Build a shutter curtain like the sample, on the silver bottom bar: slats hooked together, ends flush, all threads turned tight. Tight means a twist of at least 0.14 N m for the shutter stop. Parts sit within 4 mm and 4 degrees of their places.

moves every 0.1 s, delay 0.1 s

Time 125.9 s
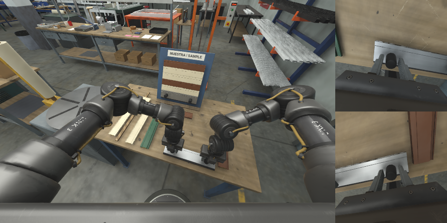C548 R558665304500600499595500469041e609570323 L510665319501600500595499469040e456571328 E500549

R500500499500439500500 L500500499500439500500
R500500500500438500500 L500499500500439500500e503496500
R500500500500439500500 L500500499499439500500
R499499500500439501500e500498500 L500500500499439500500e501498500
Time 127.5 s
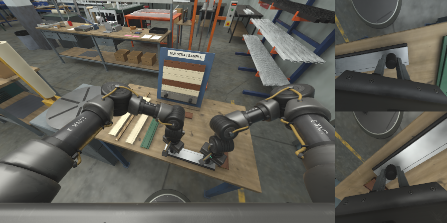C548 R558665304500600500427500568029e609569324 L510665319500600500427500568028e456572328 E500549

R500500500500560500500 L500500500500561500500
R500500500500560500500e498497501 L500500500500560500500
R500500500500562500500 L500500500500561500500
R499500500500561500500 L500500500500561500500e508481500
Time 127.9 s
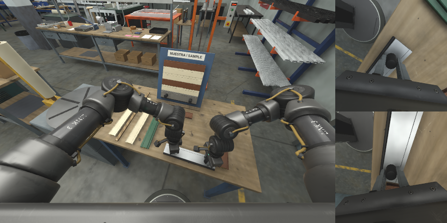C548 R558665304500600500498500600029e609569323 L510665319500600500498500600028e458566329 E500549

R499500500500562500500 L500500499500562500500e505487500
R500500500500561500500 L500500499500562500500e502494500
R500500500500561500500 L500500500500561500500e499499500
R499500500500561500500 L500500500500561500500e500499500
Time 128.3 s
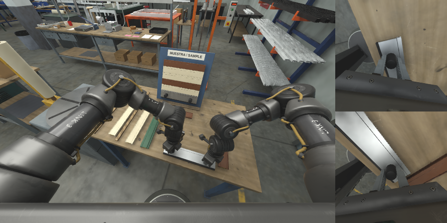C548 R558664304500600500576500565029e609568323 L510664319500600500576500565028e461561329 E500549

R499500500500561500500 L500500500500561500500e498502500
R500500500500561500500 L500500500500560500500
R500500500500561500500 L500500500500560499500e500500500
R500500500500561499500 L500500500500562500500e500500500
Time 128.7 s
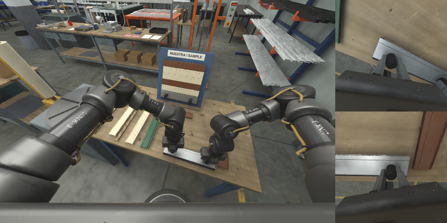C548 R558665304500600499600500495029e610569323 L510665319500600500600500495028e461561329 E500549

R500500500500560499500 L500500500500561500500e499504500
R500500500500561500500 L499500500500561499500
R500500500500561500500 L499500500500561499500e500501500
R500500500500561500500 L499500500500561500500e500502500
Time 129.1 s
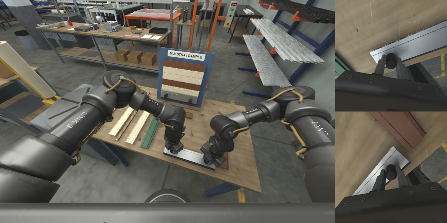C548 R558665304500600500552500414029e610570322 L510665319500600500552500414028e461561328 E500549

R500500500500561500500 L500500500500561500500e500503500
R500500500500562500500 L499500500500562500500e501500500
R500500500500561500500 L499500500500561500500e501499500
R500500499500561500500 L499500500500561500500e500502500
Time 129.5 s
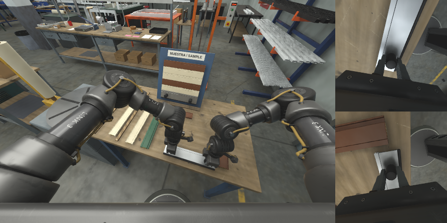C548 R558665304500600500467500406029e610571322 L510665319500600500467500406028e461561329 E500549

R500500499500560500500 L499500500500560500500
R500500500500550500500 L499500500500549500500e502496500
R500500500500528500500 L500500500500528500500
hold
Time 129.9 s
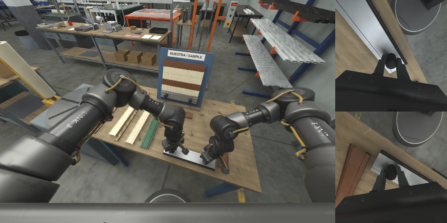C548 R558665304500600501409500459029e610571322 L510665319500600500409500459028e461560329 E500549

L500500500
hold
R500500500500500500512 L500500500500500500512
hold
hold
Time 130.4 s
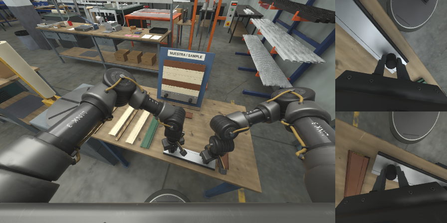C548 R558665304500600501406500466029e610571322 L510665319500600500406500467028e461560329 E500549

hold
hold
hold
R500500500500489500500 L500500500500489500500
R500500500500467500500e498496501 L500500500500466500500
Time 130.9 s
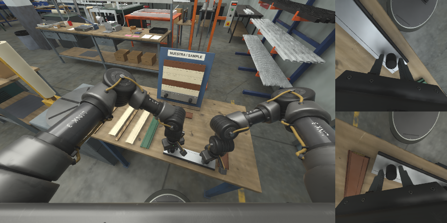C548 R558665304500600501406500466041e610571322 L510665319500600500406500467040e461560329 E500549

R500500499500448500500 L500500500500448500500
R500499500500440500500 L499500500500440500500
R500500500500439500500 L499501499500439500500
R500500500500439500500 L500500499500439500500
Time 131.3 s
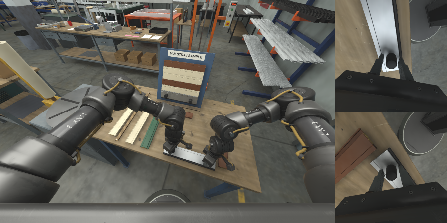C548 R558665304500600500443500418041e610571322 L510665319500600500443500418040e459565329 E500549

R500500499500439500500e498498501 L500500500500440500500
R500499500500439500500 L500500500500439500500e497510499
R500499500500439500500 L500500500500439500500e499501500
R500500500500439500500 L500500500500439500500e501499500
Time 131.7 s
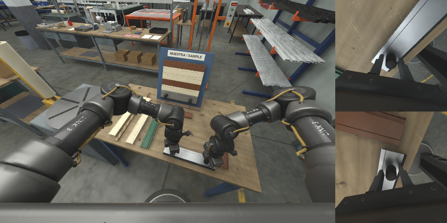C548 R558665304499600500527500404041e610570323 L510665319500600500527500404040e456571328 E500549

R500500500500439500500 L500499499500439500500e502498500
R500500500500439500500 L500500499500439500500
R500500500500438500500 L500500500500439500500e501499500
R500500500500438500500 L499500500500438500500
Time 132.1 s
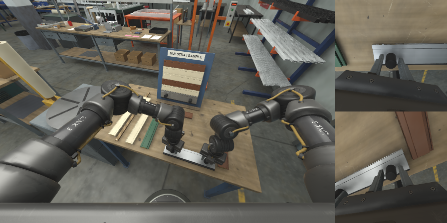C548 R558665304500600499591500458041e610570323 L510665319501600500591500458040e456571328 E500549

R500500500500439500500e499498501 L500499500500439500500e502496501
R500500500500439500500 L500500499499438500500
R500500500500439500500 L500500500500439500500e502497500
R500500500500439501500 L499501500500438500500e500499500
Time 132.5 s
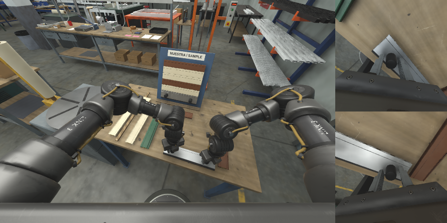C548 R558665304501600499590500543041e609569323 L510665319500600500590499543040e456571328 E500549

R500500500500439501500 L500499501500439500500e504496500
R500500500500440500500 L500500499499440500500e499501500
R500499500500439500500 L500500499500440500500e501499500
R500499500500439500500 L499500500500439500500e499501500
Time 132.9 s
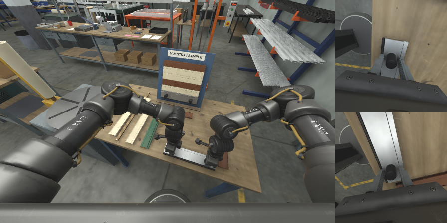C548 R558665304500600500535500594041e609569323 L510665319500600500535500594040e456571328 E500549

R500500500500439500500 L500500500500439500500e501499500
R500500500500439500500 L500500500499439500500e499501500
R500500500500451500460 L500500500500451500460
R500500500500472500500 L500500500500472500500
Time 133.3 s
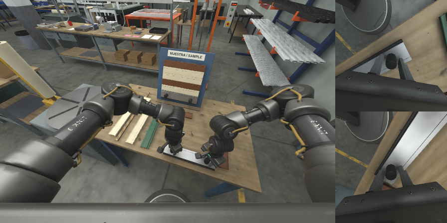C548 R558665304501600500442500581041e609569323 L510665319500600500442500582040e456571328 E500549

hold
hold
hold
hold
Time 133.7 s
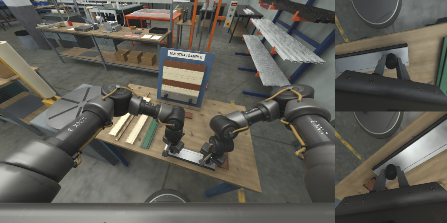C548 R558665304500600500424500565029e609569323 L510665319500600500424500565028e456572328 E500549

R500500499500511500500 L500500500500511500500
R500500499500534500500e499498501 L500500500500534500500
R500500500500552500500 L500500500500552500500
R500500500500560500500 L500500500500560500500e508484501
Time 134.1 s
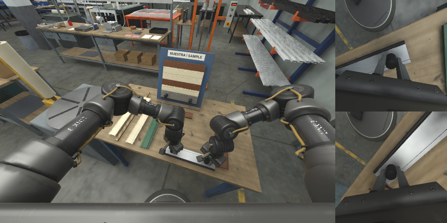C548 R558665304500600500447500585029e609569323 L510665319500600500447500585028e456571328 E500549

R500500500500561500500 L500500500500561500500
R500500500500561500500 L500500499500561500500
R500500500500561500500e500499500 L500500499500561500500e509483500
R499500500500562500500 L500500499500561500500e505487500
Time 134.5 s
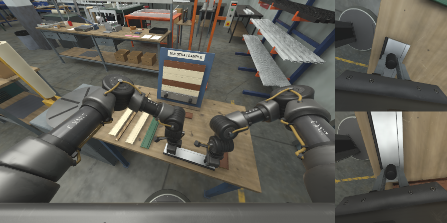C548 R558665304501600500530500595029e609570323 L510665319500600500530500595028e459565329 E500549

R499500501500562500500 L500500500500562500500e502493500
R499500501500561500500 L500500500500561500500e500500500
R500500501500561500500 L500500500500561500500e500499500
R500500500500561500500 L500500500500561500500e499503500
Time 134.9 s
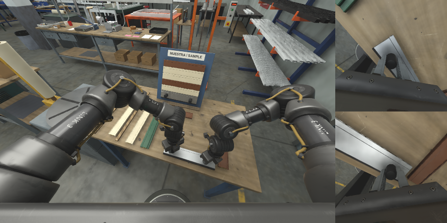C548 R558665304500600499588500548029e609569323 L510665319500600500588500548028e461561329 E500549

R500500500500561500500 L500500500500561500500
R500500500500561500500 L500500500500561500500e500499500
R500500500500561500500 L499500500500561500500e500501500
R500500499500561500500 L499500500500561500500e498505500
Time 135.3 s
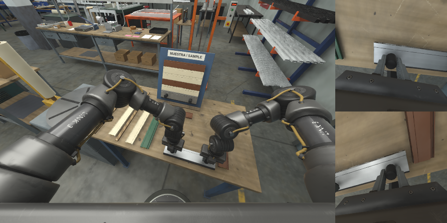C548 R558665304500600500588500453029e610570323 L510665318500600500588500453028e461561329 E500549

R500500499500561499500 L499500500500561500500
R500500499500561499500 L499500500500561500500e500501500
R500500499500560500500 L499500500500560500500e497501501
R501500499500561500500 L499500500500561500500e497501501
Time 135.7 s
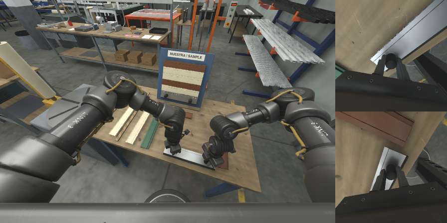C548 R558666304500600500521500402029e610571322 L510666318500600500521500402028e461562329 E500549

R501500500500561500500 L499500501500561500500e500499500
R501500500500561500500 L499500501500561500500e499498500
R501500500500561500500 L499500500500561500500e499501500
R500500499500562500500 L498500500501562500500e501499500
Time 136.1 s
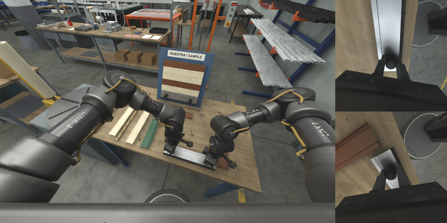C548 R558665304499600500448500415029e611571322 L510666318500600500448500415028e461561328 E500549

R500500499500550500500 L498500500501550500500
R500500499499527500500 L499500501500528500500
R501500500499509500500
hold
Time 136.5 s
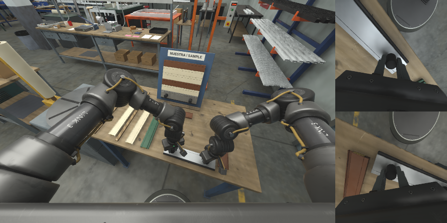C548 R558665304500600500406500466029e610571322 L510665318500600499406500467028e462560329 E500549

L499500500
R500500500500499500512 L499500500500500500512
hold
hold
hold
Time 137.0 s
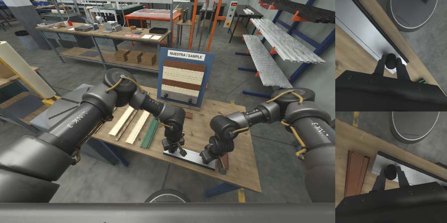C548 R558665304500600500406500467030e610571322 L510666319500600499406500467028e462560328 E500549

hold
hold
R500500499500489500500 L500500500500489500500
R500500499500467500500e498497501 L500500500500466500500
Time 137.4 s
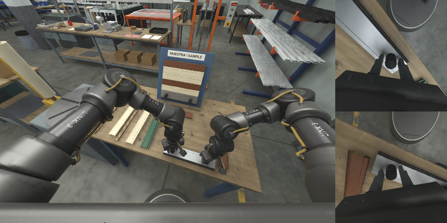C548 R558665304500600500406500465041e611571322 L510666319500600500406500466040e461560329 E500549

R500500500500449500500 L500500499500448500500
R499499500500442500500 L500500500500442500500
R499500499500441500500 L500500500500441500500
R499500499500440500500e497500501 L500500500500440500500
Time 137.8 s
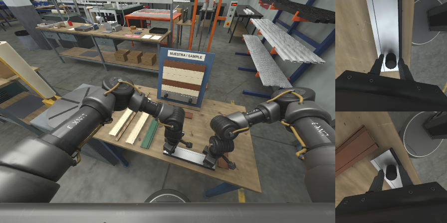C548 R558666304500600500443500418041e611571322 L510666319500600500443500418040e459565329 E500549

R500500500500440500500 L500500499500440500500
R500499500500440500500 L500500499500440500500e495512499
R500500500500440500500 L500500500501441500500e500504499
R500500499500440500500 L500500500500440500500
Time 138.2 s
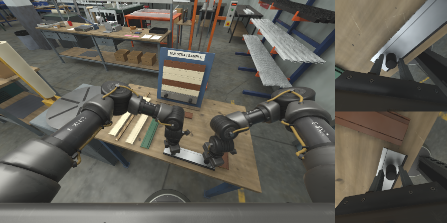C548 R558665304500600500535500406041e610571322 L510666318501600500535500406040e456571328 E500549

R500500499500441500500e498498502 L500500500500441500500e501498500
R500500500500441500500 L499500500500441500500
R500500500500440500500 L499499500500440500500e501494501
R500500500500440500500 L500500499500440500500
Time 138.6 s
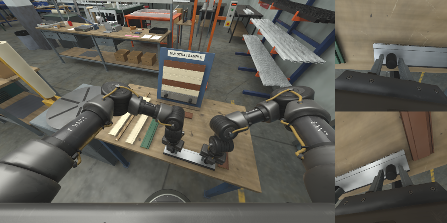C548 R558665304500600499594500465041e610570323 L510666318500600500594500465040e456572328 E500549

R500500500500440500500e499498501 L500499500500441500500e503495501
R500500500500440500500 L500500499500440500500
R500499500500440500500 L500499501500440500500e501498500
R500500500500441500500 L500501499499440500500e499500500
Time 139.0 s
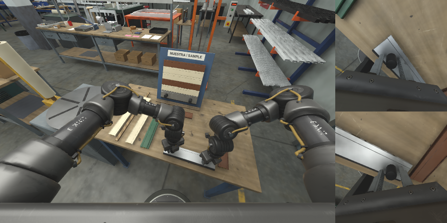C548 R558665304501600500592500539041e609570323 L510665319500600501592500538040e456571328 E500549

R500500500500441500500 L500500500500441500500e502497500
R500500500500440500500 L500500499500440500500e500501500
R500499500500440500500 L500500500500440500500e500501500
R500500500499440500500 L499500500500440500500e499500500
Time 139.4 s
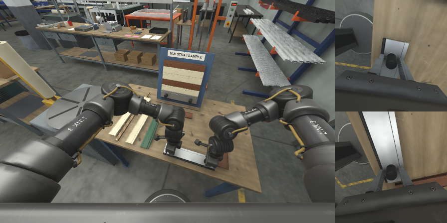C548 R558665304501600500521500598041e609570323 L510665318500600500521500598040e456571328 E500549

R500500500499452500460 L499500500500451500460
R500500500500474500500 L500500500500473500500
R500500500500492500500
hold
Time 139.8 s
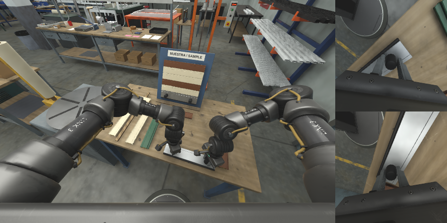C548 R558666304501600500467500594029e609570323 L510666318500600500466500594028e456572328 E500549

hold
hold
R500500500500511500500 L500500499500511500500
R500500500500533500500e500498500 L500500499500533500500e504490502
R500500500500552500500 L500500499500552500500
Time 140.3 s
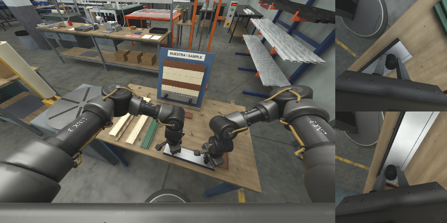C548 R558666304501600500471500596029e609570323 L510666319500600500471500596028e456572328 E500549

R500500500500559500500 L500500500500559500500
R500500500501560500500 L500500500500560500500
R500500500501559500500e500499500 L500500500500560500500e509483501
R500500500500560500500 L500500499500560500500
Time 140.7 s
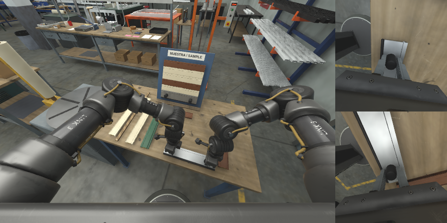C548 R558666304501600499538500592029e609570323 L510666319500600500538500593028e458566329 E500549

R500500500500560500500 L500500499500560500500e505488500
R500500500500560500500 L500500499500560500500e502494500
R499500500500560500500 L499500500500560500500e499503500
R499500500500561499500 L499500500500560500500
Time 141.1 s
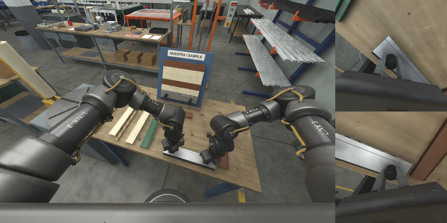C548 R558665304500600499598500522029e610570323 L510665318500600500598500522028e461561329 E500549

R500500500500561499500 L499500500500561500500e500501500
R500500500500560500500 L499500500500560500500
R501500499500560500500e500498501 L500500501500560500500e497502499
R501500499500560499500 L499500501501560500500e500502500
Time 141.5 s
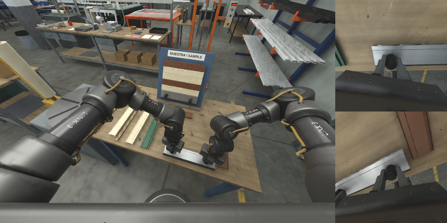C548 R558666304499600500580500440029e611571322 L510666318500600500580500440028e461561329 E500549

R501500499500560499500 L499500500501560500500e498504500
R500500500500555500500 L498500501500555500500
R501500499500547500500 L498500501500547501500e501499500
R501500499500539500500 L499500501500539501500e499503500
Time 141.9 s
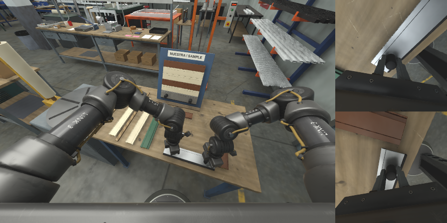C548 R558666304499600500509500400029e610571322 L510666318501600500510500400028e461562328 E500549

R502500499499535499500 L499500500500535500500
R501500500499529499500 L498500501500529500500
R501500500500515499500
L498500500501505501500
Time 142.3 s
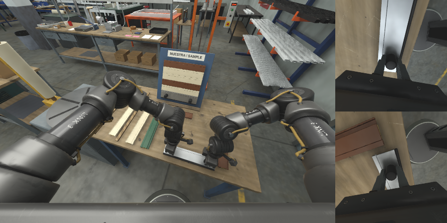C548 R558666304500600500460500408029e610571322 L510666318501600500460500408028e461562328 E500549

R501500500500501500500
hold
hold
R501500500500507499500
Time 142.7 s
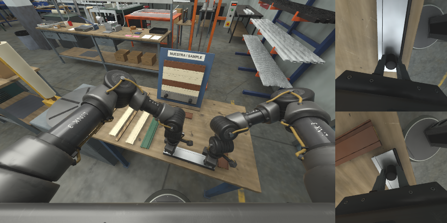C548 R558666304499600500456500410029e610571322 L510666318501600500456500410028e461561328 E500549

R501500500500514499500
R500500500500512500500
hold
L499500500500500500500
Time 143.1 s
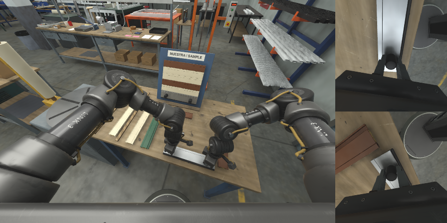C548 R558666304500600500445500417029e610572322 L510666318500600500456500410028e461561328 E500549

hold
R500500500500501500500
R500500500500508500500
R500500500500514500500
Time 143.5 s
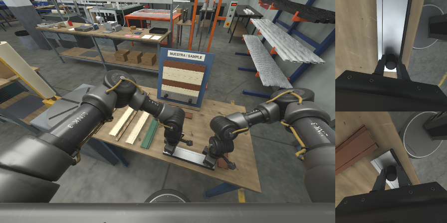C548 R558666304500600500443500418029e610572322 L510666319500600500456500410028e461561329 E500549

R500500500500511500500
R500500500500505500500
hold
hold
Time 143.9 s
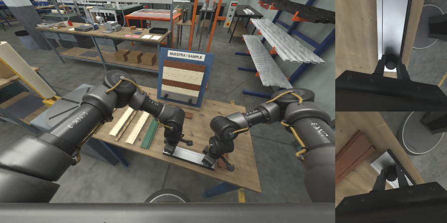C548 R558666304500600500434500425028e611572322 L510666319500600500456500410028e461561329 E500549

R500500501500505500500
R500500501500509500500
hold
R500500500
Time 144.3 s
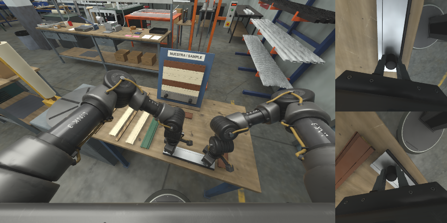C548 R558666304499600500429500430028e611572322 L510666319500600500456500410028e461561329 E500549

R500500500500502499500
hold
hold
L500500499500507500500
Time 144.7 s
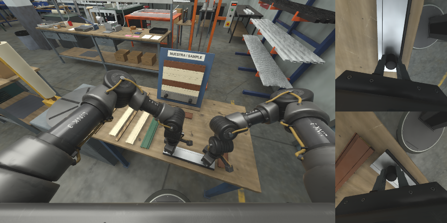C548 R558666304500600500428500431028e610572322 L510666319500600500456500410028e461561328 E500549

L500500499500513500500e500502500
L500500500500511500500
hold
hold
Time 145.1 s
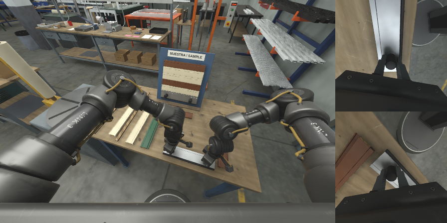C548 R558666304500600500427500431028e610572322 L510666319500600500446500416028e461561329 E500549

hold
R500500500501500500528 L500500499500501500528
hold
hold
hold
